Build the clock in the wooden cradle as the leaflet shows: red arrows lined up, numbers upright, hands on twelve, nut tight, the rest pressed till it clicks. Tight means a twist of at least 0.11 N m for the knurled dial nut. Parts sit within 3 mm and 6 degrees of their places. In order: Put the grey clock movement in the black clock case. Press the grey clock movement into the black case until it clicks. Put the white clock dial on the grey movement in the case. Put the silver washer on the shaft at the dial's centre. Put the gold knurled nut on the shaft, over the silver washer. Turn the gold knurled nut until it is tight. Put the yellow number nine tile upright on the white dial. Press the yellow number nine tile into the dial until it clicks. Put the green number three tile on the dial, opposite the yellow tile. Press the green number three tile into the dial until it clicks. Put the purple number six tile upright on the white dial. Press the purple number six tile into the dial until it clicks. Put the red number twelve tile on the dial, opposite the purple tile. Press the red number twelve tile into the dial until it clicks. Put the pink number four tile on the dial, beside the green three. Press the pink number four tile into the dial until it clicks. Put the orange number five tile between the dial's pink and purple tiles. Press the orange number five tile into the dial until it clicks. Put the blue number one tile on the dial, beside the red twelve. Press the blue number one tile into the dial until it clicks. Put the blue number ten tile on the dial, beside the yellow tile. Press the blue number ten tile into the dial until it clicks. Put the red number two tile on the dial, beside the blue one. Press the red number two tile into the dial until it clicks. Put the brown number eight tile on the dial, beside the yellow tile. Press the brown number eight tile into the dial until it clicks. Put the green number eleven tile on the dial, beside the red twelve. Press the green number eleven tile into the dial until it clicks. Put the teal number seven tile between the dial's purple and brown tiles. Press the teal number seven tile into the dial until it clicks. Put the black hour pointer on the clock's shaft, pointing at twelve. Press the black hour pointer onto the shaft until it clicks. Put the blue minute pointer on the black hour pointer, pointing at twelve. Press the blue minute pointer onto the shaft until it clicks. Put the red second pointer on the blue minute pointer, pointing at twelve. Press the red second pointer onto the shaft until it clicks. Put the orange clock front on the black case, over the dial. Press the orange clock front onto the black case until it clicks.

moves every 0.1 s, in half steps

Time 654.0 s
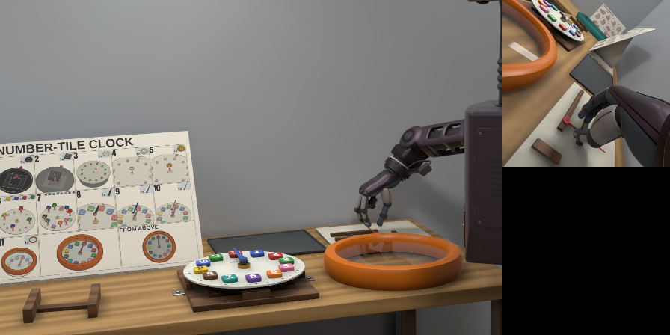C510 R564610711493600499401493485015t513525604i520553605m505553605r492534555l482533550e624554664

R499526497
R499516497499500497500
hold
R499500497500500500500
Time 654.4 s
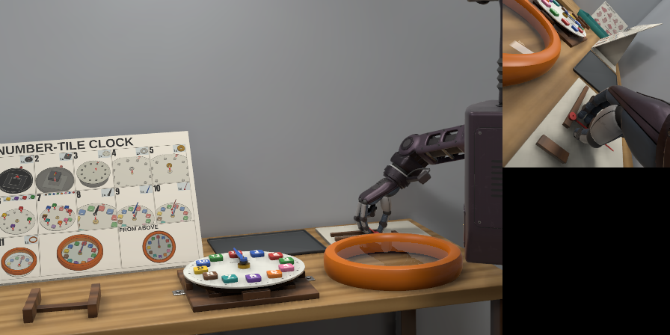C510 R564614711494600499401494485015t513525604i520553605m505553605r492534555l482533550e623556664

hold
hold
hold
Rt500505500i500495500m500495500
hold
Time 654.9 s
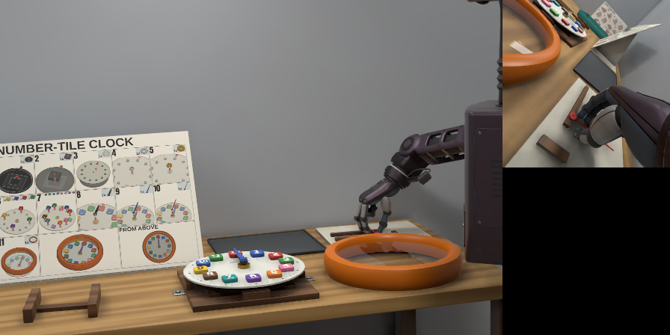C510 R564614711493600499401493485013t513526604i520552605m505552606r492534555l482533550e623556664

Rt500505500i500495500m500494500
Rt500504500i500495500m500494500
Rt500504500i500495500m500494500
Rt500504500i500495500m500495500
